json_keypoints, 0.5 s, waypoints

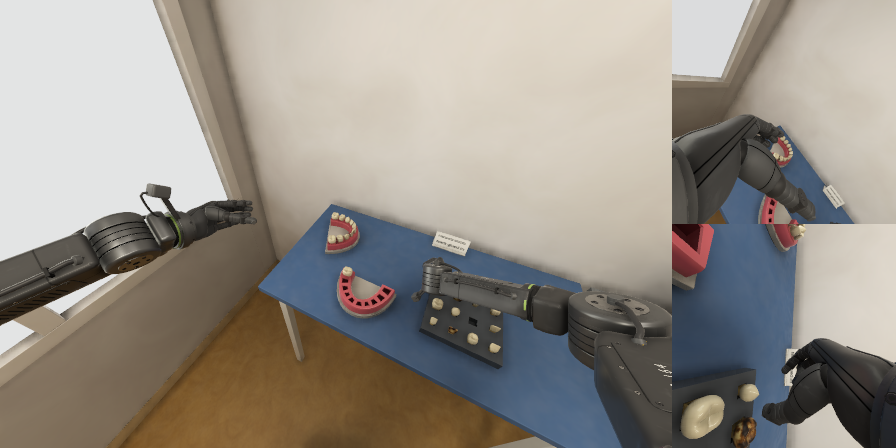R 607 -301 95, 11 -61 -78, 97 22 -3, 29, tips 13 10 105, 13 68 105, 5 36 62, -9 34 55, -18 33 50. L 505 208 430, 37 -89 -26, -85 -44 29, 81, tips 13 10 103, 18 -89 104, 3 -89 105, -11 -90 102, -24 -88 86. Base. Camera 137 5 739, 74 4 -67, 6 -100 0
{"right": {"points": [593.7, -227.4, 189.4, 582.9, -306.1, 96.2, 631.0, -295.3, 94.5], "thumb": [13.0, 10.1, 104.6], "index": [12.6, 68.0, 105.4], "middle": [5.2, 36.1, 62.0], "ring": [-8.5, 33.9, 55.3], "little": [-18.3, 33.0, 49.8]}, "left": {"points": [460.6, 314.6, 460.7, 462.5, 185.6, 444.2, 548.1, 229.8, 415.1], "thumb": [12.7, 10.3, 103.3], "index": [17.8, -89.0, 104.3], "middle": [3.3, -89.5, 105.3], "ring": [-10.6, -90.1, 102.1], "little": [-23.6, -87.9, 85.7]}, "base": [0.0, 0.0, 0.000]}

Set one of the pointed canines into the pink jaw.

{"right": {"points": [597.5, -249.8, 168.4, 579.8, -325.5, 73.7, 629.3, -320.8, 73.7], "thumb": [13.0, 9.5, 104.6], "index": [12.5, 68.1, 105.6], "middle": [5.2, 36.4, 61.5], "ring": [-8.6, 33.9, 54.8], "little": [-18.0, 33.0, 49.8]}, "left": {"points": [460.8, 315.0, 460.6, 462.8, 186.0, 444.2, 548.3, 230.2, 415.0]}, "base": [0.0, -0.1, 0.000]}
